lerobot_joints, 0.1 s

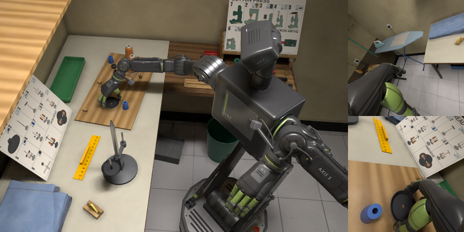R joints -23 51 40 71 77 -59 -44, 302 -663 26, -1 -1 -100, 100 -5 -1, 77, tips 15 3 125, 24 95 126, 6 95 125, -10 40 61, -21 40 55. L joints 124 70 -75 129 98 -100 60, 341 256 448, 0 -1 -100, -100 0 0, 96, tips 15 12 123, 21 -106 124, 4 -106 125, -13 -107 122, -28 -104 102. Torso joints 468. Base. Camera 793 489 1311, -41 -52 -75, -80 60 2
{"right_j1.pos": -22.6, "right_j2.pos": 50.8, "right_j3.pos": 39.8, "right_j4.pos": 71.3, "right_j5.pos": 76.7, "right_j6.pos": -59.3, "right_j7.pos": -43.6, "right_grip.pos": 81, "right_thumb_x.pos": 15.0, "right_thumb_y.pos": 2.7, "right_thumb_z.pos": 124.7, "right_index_x.pos": 24.0, "right_index_y.pos": 94.6, "right_index_z.pos": 125.9, "right_middle_x.pos": 6.1, "right_middle_y.pos": 95.4, "right_middle_z.pos": 125.4, "right_ring_x.pos": -9.6, "right_ring_y.pos": 39.8, "right_ring_z.pos": 60.9, "right_little_x.pos": -20.5, "right_little_y.pos": 39.6, "right_little_z.pos": 54.9, "left_j1.pos": 124.1, "left_j2.pos": 70.3, "left_j3.pos": -74.5, "left_j4.pos": 129.2, "left_j5.pos": 97.8, "left_j6.pos": -100.3, "left_j7.pos": 59.8, "left_grip.pos": 100, "left_thumb_x.pos": 15.1, "left_thumb_y.pos": 12.0, "left_thumb_z.pos": 123.1, "left_index_x.pos": 21.1, "left_index_y.pos": -105.7, "left_index_z.pos": 124.2, "left_middle_x.pos": 4.0, "left_middle_y.pos": -106.2, "left_middle_z.pos": 125.3, "left_ring_x.pos": -12.5, "left_ring_y.pos": -106.9, "left_ring_z.pos": 121.5, "left_little_x.pos": -28.1, "left_little_y.pos": -104.4, "left_little_z.pos": 102.2, "t1.pos": 468.1, "forward.pos": 0.0, "left.pos": 0.0, "turn_left.pos": 0.0}

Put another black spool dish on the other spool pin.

{"right_j1.pos": -22.8, "right_j2.pos": 50.9, "right_j3.pos": 40.1, "right_j4.pos": 71.7, "right_j5.pos": 76.7, "right_j6.pos": -59.5, "right_j7.pos": -43.2, "right_grip.pos": 65, "right_thumb_x.pos": 15.2, "right_thumb_y.pos": 11.7, "right_thumb_z.pos": 125.2, "right_index_x.pos": 23.7, "right_index_y.pos": 90.2, "right_index_z.pos": 126.5, "right_middle_x.pos": 6.1, "right_middle_y.pos": 91.8, "right_middle_z.pos": 125.5, "right_ring_x.pos": -9.6, "right_ring_y.pos": 39.8, "right_ring_z.pos": 58.8, "right_little_x.pos": -20.5, "right_little_y.pos": 39.3, "right_little_z.pos": 53.7, "left_j1.pos": 124.1, "left_j2.pos": 70.3, "left_j3.pos": -74.5, "left_j4.pos": 129.2, "left_j5.pos": 97.8, "left_j6.pos": -100.3, "left_j7.pos": 59.8, "left_grip.pos": 100, "left_thumb_x.pos": 15.1, "left_thumb_y.pos": 12.0, "left_thumb_z.pos": 123.1, "left_index_x.pos": 21.1, "left_index_y.pos": -105.7, "left_index_z.pos": 124.2, "left_middle_x.pos": 4.0, "left_middle_y.pos": -106.2, "left_middle_z.pos": 125.3, "left_ring_x.pos": -12.5, "left_ring_y.pos": -106.9, "left_ring_z.pos": 121.5, "left_little_x.pos": -28.1, "left_little_y.pos": -104.4, "left_little_z.pos": 102.2, "t1.pos": 468.1, "forward.pos": 0.1, "left.pos": 0.1, "turn_left.pos": 0.0}
